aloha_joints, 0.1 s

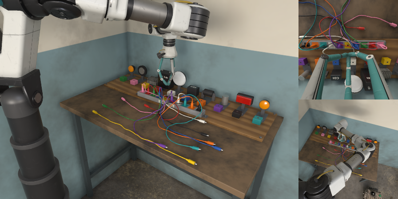R joints 59 64 -74 95 75 -79 1, 546 -448 124, 1 0 -100, 87 50 1, 0, tips 0 -5 199, 6 3 200, -4 4 200. Torso joints 497. Base. Camera -589 -516 608, 88 13 -46, 14 -99 -1
[1.028, 1.121, -1.288, 1.660, 1.315, -1.376, 0.009, 0.00, 0.000, -0.005, 0.199, 0.006, 0.003, 0.200, -0.004, 0.004, 0.200, 0.497, 0.000, 0.000, 0.000]

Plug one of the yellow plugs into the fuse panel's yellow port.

[1.037, 1.155, -1.287, 1.708, 1.328, -1.400, 0.005, 0.00, 0.000, -0.008, 0.199, 0.006, 0.004, 0.199, -0.006, 0.004, 0.198, 0.497, 0.000, 0.000, 0.000]
